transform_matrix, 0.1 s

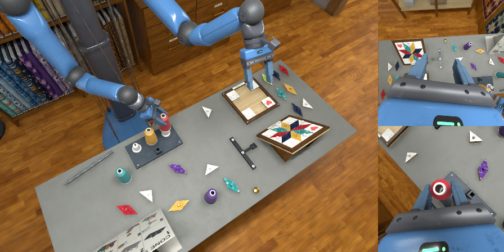R 521 85 1049, 36 49 -80, 81 -59 0, 48. L 750 367 1374, 59 -6 -81, -24 -97 -10, 63. Base. Camera 1042 -123 2005, -39 27 -88, 54 84 1
right matrix: 0.469 0.808 0.356 0.521 0.645 -0.589 0.488 0.085 0.604 0.000 -0.797 1.049; gripper: 0.048
left matrix: 0.774 -0.235 0.588 0.750 -0.246 -0.967 -0.063 0.367 0.583 -0.096 -0.807 1.374; gripper: 0.063
base: 0.000 0.000 0.000

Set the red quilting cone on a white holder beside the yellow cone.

right matrix: 0.468 0.808 0.358 0.521 0.644 -0.589 0.488 0.085 0.605 0.001 -0.796 1.037; gripper: 0.042
left matrix: 0.774 -0.236 0.588 0.750 -0.247 -0.967 -0.063 0.366 0.583 -0.096 -0.807 1.374
